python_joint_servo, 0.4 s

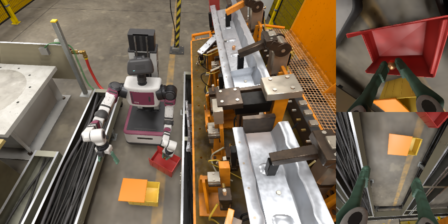R joints 90 21 30 -156 108 -163, 626 -125 555, 20 9 -98, 14 98 12, 100. L joints 9 -1 100 15 -109 -13, 379 195 164, -2 -26 -97, 35 90 -25, 17. Torso joints 174. Camera 1132 262 1620, -65 -4 -76, -7 100 1
right.servo_j([1.570, 0.363, 0.530, -2.721, 1.881, -2.847])
right.gripper.move(0.100)
left.servo_j([0.162, -0.016, 1.743, 0.265, -1.895, -0.227])
left.gripper.move(0.017)
torso.move(0.174)

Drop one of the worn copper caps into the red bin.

right.servo_j([1.568, 0.362, 0.532, -2.721, 1.881, -2.846])
left.servo_j([0.146, -0.007, 1.572, 0.262, -1.716, -0.281])
left.gripper.move(0.000)
